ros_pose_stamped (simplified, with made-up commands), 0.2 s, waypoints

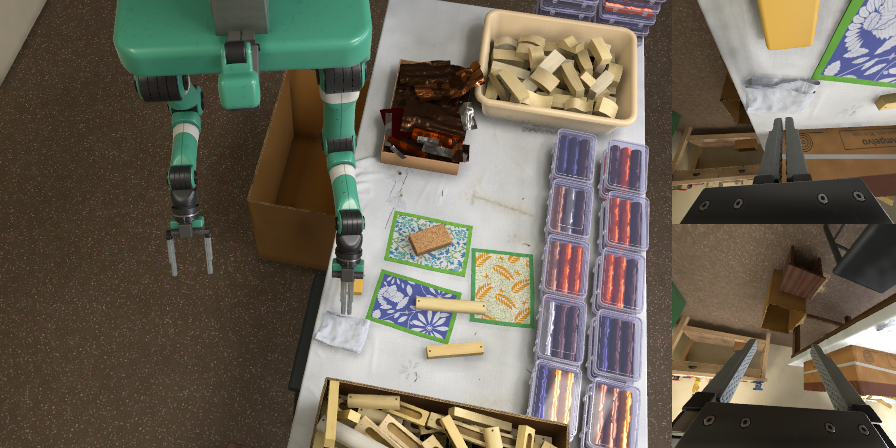R 261 -199 158, 71 0 -71, 0 100 0, 80. L 364 194 80, 64 -7 -77, 13 99 1, 4. Base. Camera 1073 115 1845, -48 3 -88, 6 100 0
right_pose: {position: {x: 0.2613, y: -0.1995, z: 0.1576}, orientation: {x: -0.001, y: 0.924, z: 0.001, w: 0.383}}
right_gripper: {position: 0.0796}
left_pose: {position: {x: 0.3643, y: 0.1943, z: 0.0802}, orientation: {x: 0.062, y: 0.937, z: -0.015, w: 0.342}}
left_gripper: {position: 0.0039}
base: {forward: 0.0000, left: 0.0000, turn_left: 0.000}

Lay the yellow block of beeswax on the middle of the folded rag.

left_pose: {position: {x: 0.3641, y: 0.1941, z: 0.0801}, orientation: {x: 0.062, y: 0.937, z: -0.015, w: 0.343}}
left_gripper: {position: 0.0000}
